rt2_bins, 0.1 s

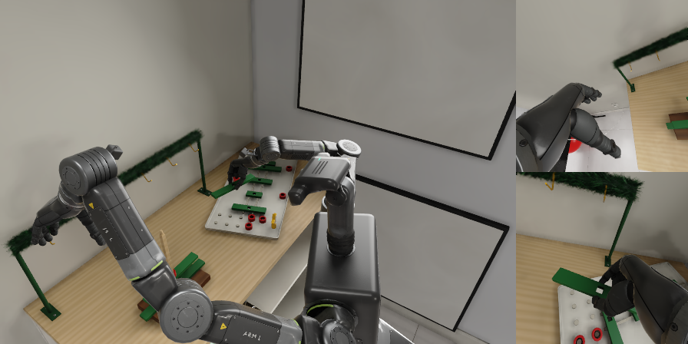R 437 -424 173, 25 33 -91, 80 -61 0, 14, tips 15 27 124, 15 66 125, 7 45 62, -10 42 56, -22 42 51. L 594 202 479, 0 0 -100, -100 0 0, 96, tips 15 12 123, 21 -106 124, 4 -106 125, -13 -107 122, -28 -104 102. Base. Camera 90 654 1031, 18 -79 -58, -98 -21 -2

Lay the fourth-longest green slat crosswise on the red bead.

0 131 140 134 128 127 143 254 128 128 128 128 128 128 128 128 128 128 128 128 128 128 128 128 128 128 128 128 128 0 128 128 128 128 128 128 128 128 128 128 128 128 128 128 128 128 128 128
